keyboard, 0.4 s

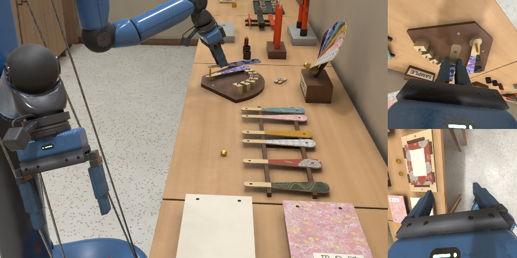R -188 443 583, 23 91 -35, -97 22 -7, 94. L 91 520 1501, 39 91 13, -33 1 94, 17. Base. Camera 1435, 0 46 89, 100 0 0

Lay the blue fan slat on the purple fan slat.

L> a7 w50 q2 x17
